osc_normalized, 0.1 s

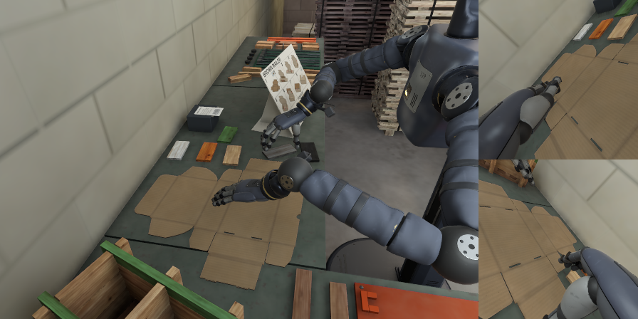R 485 -11 931, 16 7 -98, 88 43 17, 96, tips 15 -12 123, 21 106 124, 4 106 125, -13 107 122, -28 104 102. L 550 318 935, 10 -4 -99, -91 40 -11, 26, tips 58 -100 77, 27 -139 103, 4 -144 111, -17 -137 105, -39 -119 90. Base. Camera 454 913 1528, 16 -80 -58, -99 -17 -4

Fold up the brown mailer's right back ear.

[0.000, 0.000, 0.000, 0.000, 0.000, 0.000, -1.00, 0.000, 0.000, 0.000, 0.000, 0.000, 0.000, 0.000, 0.000, 0.000, 0.000, 0.000, 0.000, 0.000, 0.000, 0.000, 0.000, 0.000, 0.000, 0.000, 0.000, 0.000, 1.00, -0.055, 0.043, 0.024, 0.003, 0.058, 0.034, 0.003, 0.153, -0.179, 0.017, 0.218, -0.150, 0.045, 0.215, -0.063, 0.000, 0.000, 0.000]
